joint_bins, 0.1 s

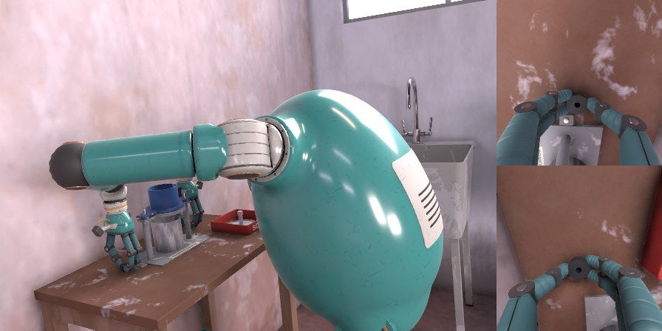R joints 91 50 -72 77 85 -81 -133, 581 -176 20, 1 2 -100, -100 0 -1, 21, tips 0 -22 145, 12 17 146, -12 16 146. L joints 99 56 -86 93 -90 74 59, 523 171 20, 0 0 -100, 100 2 0, 21, tips 0 19 144, 12 -18 146, -12 -21 146. Torso joints 432. Base. Camera -396 939 454, 53 -83 -17, -85 -52 -10

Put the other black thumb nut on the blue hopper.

130 129 129 130 129 125 129 13 128 128 128 128 128 128 128 128 128 130 129 129 129 130 130 128 11 128 128 128 128 128 128 128 127 129 128 128 128 128
